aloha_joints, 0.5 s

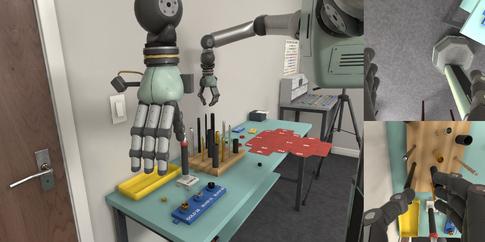R joints 109 61 -122 90 -75 10 -51, 525 -446 285, -1 1 -100, -98 21 1, 26, tips 0 -22 145, 23 21 146, 0 21 147, -23 21 146. L joints 145 74 -142 121 -84 12 -138, 406 419 367, 0 0 -100, 0 -100 0, 126, tips 0 76 145, 23 -74 147, 0 -74 147, -23 -74 147. Torso joints 938. Base. Camera 241 794 524, 32 -91 -26, -95 -32 -4
[2.528, 1.284, -2.483, 2.113, -1.467, 0.205, -2.416, 1.00, 0.000, 0.076, 0.145, 0.023, -0.074, 0.147, 0.000, -0.074, 0.147, -0.023, -0.074, 0.147, 1.899, 1.063, -2.125, 1.567, -1.302, 0.171, -0.882, 0.21, 0.000, -0.022, 0.145, 0.023, 0.021, 0.146, 0.000, 0.021, 0.147, -0.023, 0.021, 0.146, 0.938, 0.000, 0.000, 0.000]

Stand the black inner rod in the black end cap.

[2.531, 1.288, -2.482, 2.116, -1.470, 0.205, -2.416, 1.00, 0.000, 0.076, 0.145, 0.023, -0.074, 0.147, 0.000, -0.074, 0.147, -0.023, -0.074, 0.147, 1.835, 1.022, -2.145, 1.372, -1.253, 0.206, -1.022, 0.21, 0.000, -0.022, 0.145, 0.023, 0.021, 0.146, 0.000, 0.021, 0.147, -0.023, 0.021, 0.146, 0.938, 0.000, 0.000, 0.000]
